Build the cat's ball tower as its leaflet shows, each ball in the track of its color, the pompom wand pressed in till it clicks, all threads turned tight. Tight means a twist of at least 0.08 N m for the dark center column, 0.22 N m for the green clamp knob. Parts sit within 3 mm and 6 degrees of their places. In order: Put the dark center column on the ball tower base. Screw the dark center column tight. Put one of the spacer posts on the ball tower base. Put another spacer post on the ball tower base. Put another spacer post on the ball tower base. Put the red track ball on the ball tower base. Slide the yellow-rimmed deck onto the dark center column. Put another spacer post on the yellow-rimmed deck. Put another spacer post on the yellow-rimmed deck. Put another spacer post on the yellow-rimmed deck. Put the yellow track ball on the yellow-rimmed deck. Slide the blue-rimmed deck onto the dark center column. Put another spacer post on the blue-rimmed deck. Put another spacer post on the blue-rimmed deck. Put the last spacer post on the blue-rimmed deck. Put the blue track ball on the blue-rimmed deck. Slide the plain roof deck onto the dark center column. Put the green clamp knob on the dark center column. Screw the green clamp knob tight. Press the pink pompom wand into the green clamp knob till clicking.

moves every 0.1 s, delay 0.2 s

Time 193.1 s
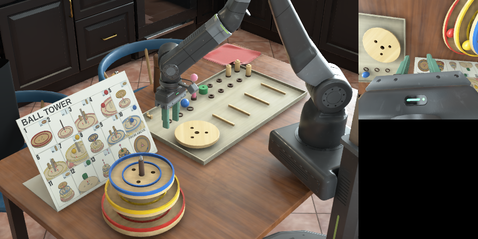C533 R493748630499600495445496416045e554620619

R522505551501511500500
R522505551501511499500
R521505552501511499500
R521505552501512500500
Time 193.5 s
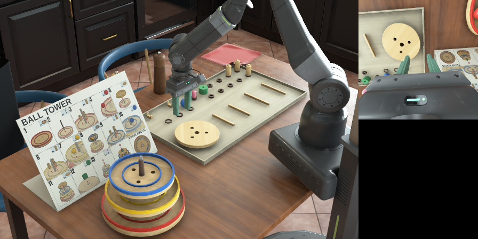C533 R502750652499600496432496427045e556619630

R522505552501512500500
R522505551501511499500
R522505551501511499500
R522505551501511500500
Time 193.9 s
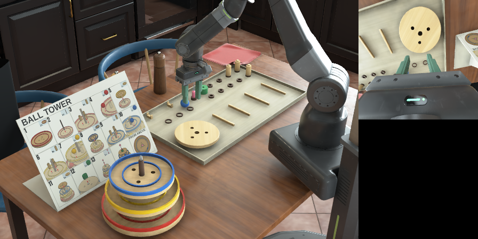C533 R511753675499600497420497440045e557621643

R522505552501511500500
R522505551501511499500
R522505551501512499500
R522505551501512500500
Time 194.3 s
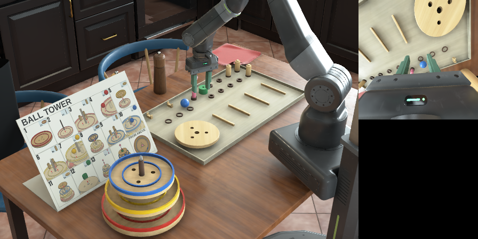C533 R519755697499600497411498454045e559624656

R522505551501511500500
R522505551501511500500
R522504550501511499500
R522504550501512499500
